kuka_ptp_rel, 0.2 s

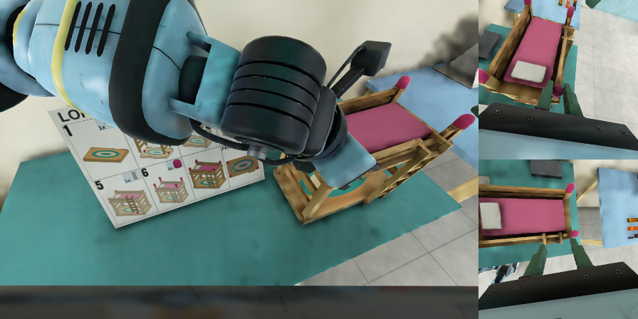R joints 151 75 -85 129 -88 101 21, 425 -360 346, 46 -12 -88, 43 -84 33, 46. L joints 133 9 -90 117 -112 51 51, 384 -170 269, 26 -69 -67, -94 -35 0, 21. Torso joints 372. Base. Head 0 53. Camera 200 1 506, 60 0 -80, 0 -100 0

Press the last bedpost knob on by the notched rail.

L: PTP_REL {A1 -0.17, A2 -0.01, A3 -0.11, A4 0.11, A5 -0.33, A6 0.00, A7 0.16}
L: GRIP(1.3)
